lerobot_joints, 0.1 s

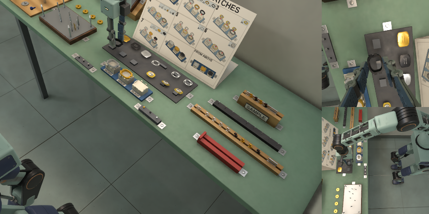R joints -23 52 -19 73 18 57 -95, 628 132 901, 1 1 -100, 99 11 1, 35. Torso joints 370. Base. Camera 38 -537 1616, 51 36 -78, 67 -73 11
{"j1.pos": -23.2, "j2.pos": 51.9, "j3.pos": -18.8, "j4.pos": 73.3, "j5.pos": 18.1, "j6.pos": 57.1, "j7.pos": -94.7, "grip.pos": 25, "t1.pos": 370.0, "forward.pos": 0.0, "left.pos": 0.0, "turn_left.pos": 0.0}

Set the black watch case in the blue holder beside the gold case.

{"j1.pos": -19.9, "j2.pos": 47.5, "j3.pos": -18.8, "j4.pos": 80.0, "j5.pos": 17.5, "j6.pos": 55.3, "j7.pos": -98.0, "grip.pos": 18, "t1.pos": 370.0, "forward.pos": 0.0, "left.pos": 0.2, "turn_left.pos": 0.0}
